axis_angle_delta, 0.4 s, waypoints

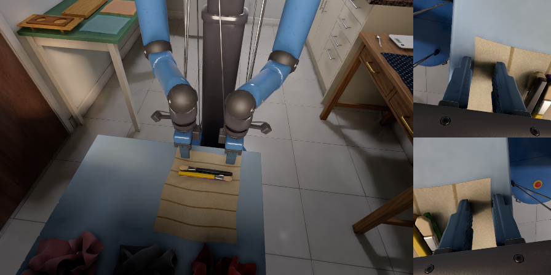R 356 -75 132, 0 0 -100, -100 0 0, 28. L 359 74 132, 0 0 -100, 100 0 0, 28. Base. Camera 794 29 727, -65 -6 -76, -12 99 3

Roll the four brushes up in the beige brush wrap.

right position: -0.1 0.0 -0.3; rotation: 0.15 -0.99 -0.09 0.1
left position: 0.0 0.0 -0.4
